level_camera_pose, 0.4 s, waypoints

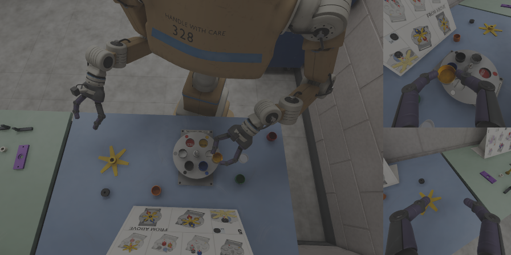R -391 639 266, -39 62 -68, -87 0 49, 69, tips 0 -43 146, 0 42 147. L 99 693 143, -61 63 -48, -61 1 79, 33, tips 0 24 146, 0 -26 146. Base. Camera 1630, 0 94 35, 100 0 0
R402660317461562432413500549069t500500500i500500500 L525673286439563452439501579033t500500500i500500500 B500500500

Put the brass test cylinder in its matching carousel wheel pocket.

Rt500499500i500501500 L514679304430561463454500589018t500487496i500520494
